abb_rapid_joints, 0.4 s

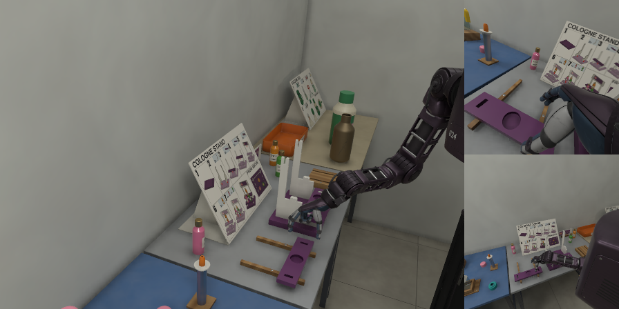R joints 2 16 -26 103 -8 -62 70, 464 -100 94, 18 32 -93, 87 -50 -1, 74, tips 13 -4 104, 20 83 105, 5 82 105, -9 34 56, -18 33 50. Torso joints 818. Base. Camera 807 890 816, -10 -90 -42, -100 9 4
MoveAbsJ [2.3,15.9,-25.9,102.6,-7.9,-62.3,69.7], vmax, fine, tool0;
g_MoveTo 73.5;
Set_thumb [13.0,-3.5,104.2];
Set_index [19.8,82.8,105.0];
Set_middle [5.3,82.4,105.2];
Set_ring [-8.5,33.6,55.6];
Set_little [-17.9,33.1,50.3];
Set_torso [817.6];
Set_base [0.0,0.0,0.0];

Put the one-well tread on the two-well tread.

MoveAbsJ [8.5,12.3,-33.1,89.6,-12.8,-57.2,77.5], vmax, fine, tool0;
Set_thumb [13.0,-3.4,104.2];
Set_index [19.8,82.8,105.1];
Set_middle [5.3,82.6,105.2];
Set_ring [-8.6,33.7,55.0];
Set_little [-17.7,33.1,50.3];
Set_base [0.0,0.2,0.0];
